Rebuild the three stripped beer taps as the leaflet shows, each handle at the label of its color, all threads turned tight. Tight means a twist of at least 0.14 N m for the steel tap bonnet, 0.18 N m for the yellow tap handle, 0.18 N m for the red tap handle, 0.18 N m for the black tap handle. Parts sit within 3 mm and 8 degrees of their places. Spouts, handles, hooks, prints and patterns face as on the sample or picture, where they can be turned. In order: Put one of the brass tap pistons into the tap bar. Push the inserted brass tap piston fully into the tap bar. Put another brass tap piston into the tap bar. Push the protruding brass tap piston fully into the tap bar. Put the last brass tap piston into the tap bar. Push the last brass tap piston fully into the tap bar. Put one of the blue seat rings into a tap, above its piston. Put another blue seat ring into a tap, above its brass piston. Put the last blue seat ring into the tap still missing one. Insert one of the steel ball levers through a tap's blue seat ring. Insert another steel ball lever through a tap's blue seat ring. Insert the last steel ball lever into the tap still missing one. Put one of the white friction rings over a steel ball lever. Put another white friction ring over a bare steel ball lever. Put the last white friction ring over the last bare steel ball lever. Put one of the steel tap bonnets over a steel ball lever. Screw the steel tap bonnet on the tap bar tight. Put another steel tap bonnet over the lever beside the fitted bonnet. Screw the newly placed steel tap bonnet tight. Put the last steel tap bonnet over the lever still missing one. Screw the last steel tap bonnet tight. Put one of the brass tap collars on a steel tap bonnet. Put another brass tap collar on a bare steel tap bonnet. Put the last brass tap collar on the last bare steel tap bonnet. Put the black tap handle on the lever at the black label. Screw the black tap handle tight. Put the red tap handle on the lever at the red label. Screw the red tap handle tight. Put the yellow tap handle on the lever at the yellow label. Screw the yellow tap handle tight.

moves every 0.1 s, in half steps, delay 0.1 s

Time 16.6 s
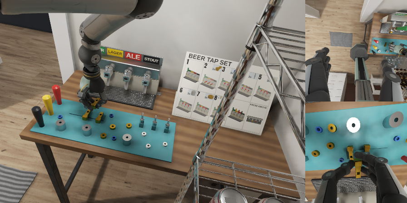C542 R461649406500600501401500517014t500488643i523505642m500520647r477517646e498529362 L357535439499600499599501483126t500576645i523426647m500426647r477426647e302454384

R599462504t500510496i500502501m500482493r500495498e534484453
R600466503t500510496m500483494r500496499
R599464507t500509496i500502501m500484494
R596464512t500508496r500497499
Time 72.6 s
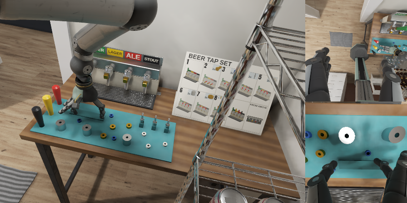C542 R451658400500600500400500508088t500444645i523603629m500549647r477603629e494537364 L357535439499600499599501483126t500576645i523426647m500426647r477426647e302454385

R488502497500502500500t500508500m500488489
R488502497500502500500t500509499m500490486
R488504497500504500500t500509496m500490490
R488504497500504500500t500509493m500490495
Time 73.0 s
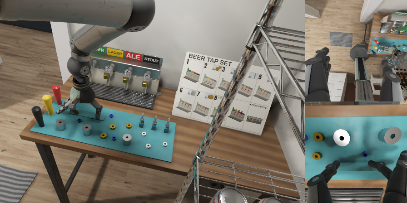C542 R449659400500600500401500510066t500451645i523603629m500535636r477603629e493538365 L357535439499600499599501483126t500576645i523426647m500426647r477426647e302454385

R488504497t500509490m500490499
R489506495500502500500t500510488m500495500
R487506494500504500500t500510490m500496500
R486504495500504500500t500509494
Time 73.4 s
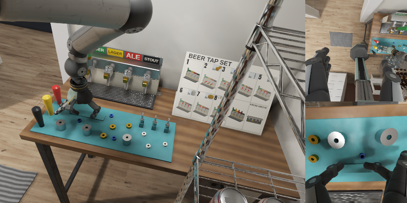C542 R446661399500600500401500513041t500465633i523603629m500524631r477603629e492540366 L357535439499600499599501483126t500576645i523426647m500426647r477426647e302454385

R488504497t500507498
R488504497500502500500t500506500
R489504498500504500500t500505501
R492504497
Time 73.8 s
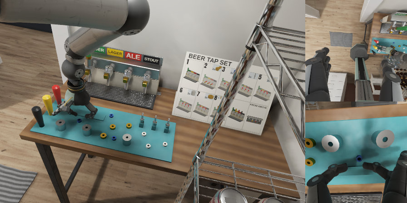C542 R444662399500600499401500515032t500473629i523603629m500522631r477603629e491541367 L357535439499600499599501483126t500576645i523426647m500426647r477426647e302454385

R495504497
R495504497
R497504498
R497504498
